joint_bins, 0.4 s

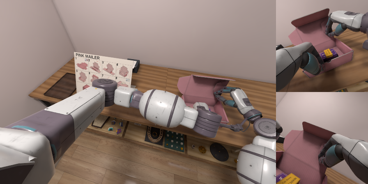R joints 17 19 19 110 75 -43 -41, 693 -350 133, 68 37 -64, 63 16 76, 0, tips 21 49 153, 30 64 154, 6 61 153. L joints 78 10 -91 113 16 -92 107, 536 -249 69, 11 -26 -96, -99 -6 -10, 0, tips 23 -51 152, 26 -68 155, 9 -55 78. Torso joints 516. Base. Head 14 49. Camera 163 20 636, 64 16 -75, 25 -97 0

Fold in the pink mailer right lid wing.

117 135 134 141 120 120 147 2 129 123 129 128 134 129 127 134 128 129 128 129 130 129 126 128 0 125 148 137 125 106 138 128 128 128 128 128 128 128 128 128
